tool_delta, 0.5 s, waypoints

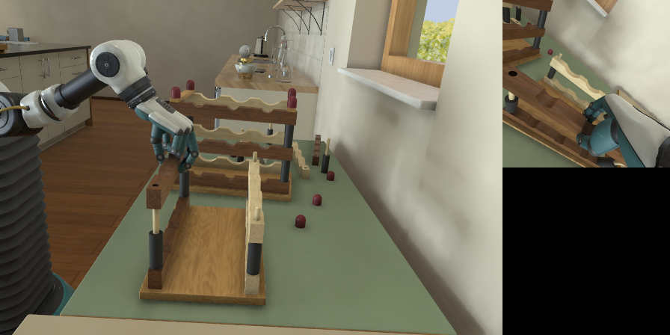R -139 265 775, 0 100 0, 100 0 0, 19, tips 15 29 124, 24 63 125, 7 64 125, -9 38 59, -21 40 52. Base. Camera 455, 2 32 95, 100 -7 0

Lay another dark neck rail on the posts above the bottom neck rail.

R499500529501500500485t502518495i499491498m499493497r500500500l500500500 B500500500
